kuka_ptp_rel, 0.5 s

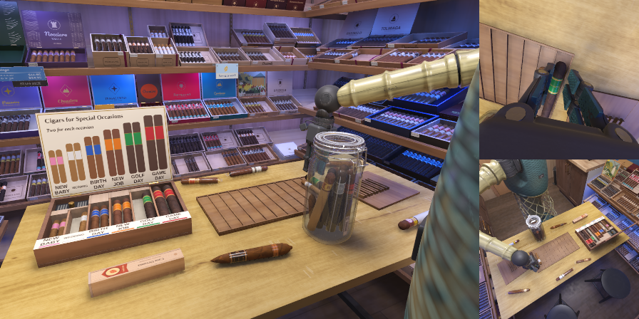R joints 99 76 63 97 96 68 -145, 680 -565 811, 3 12 -99, -28 -95 -12, 27. Torso joints 633. Base. Camera 156 228 1189, 70 -62 -36, -66 -76 1

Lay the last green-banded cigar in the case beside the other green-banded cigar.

PTP_REL {A1 -3.35, A2 -0.25, A3 2.22, A4 -0.30, A5 -0.82, A6 -0.99, A7 0.69}
SET_torso({t1 1.0})
